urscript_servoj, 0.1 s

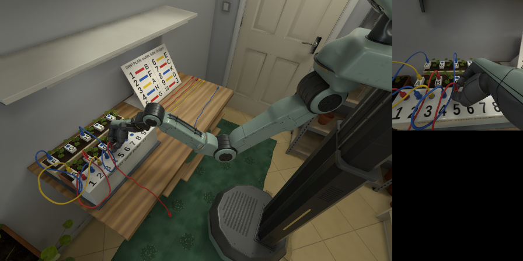R joints -29 35 93 -9 -82 58, 722 365 963, 16 51 -84, 94 -34 -3, 0, tips 20 43 148, 22 70 150, 9 54 75, -14 51 68. Torso joints 569. Base. Camera 223 675 1613, 27 -64 -72, -88 -47 9
servoj([-0.5143, 0.6073, 1.6221, -0.1617, -1.4389, 1.0164])
rq_move(255)
set_thumb([0.020, 0.043, 0.148])
set_index([0.022, 0.070, 0.150])
set_middle([0.009, 0.054, 0.075])
set_ring([-0.014, 0.051, 0.068])
set_torso([0.569])
set_base([0.000, 0.000, 0.0000])

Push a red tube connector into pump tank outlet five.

servoj([-0.5144, 0.6077, 1.6174, -0.1599, -1.4445, 1.0167])
set_thumb([0.023, 0.061, 0.143])
set_index([0.024, 0.052, 0.144])
set_middle([0.008, 0.054, 0.076])
set_base([0.000, 0.000, 0.0002])
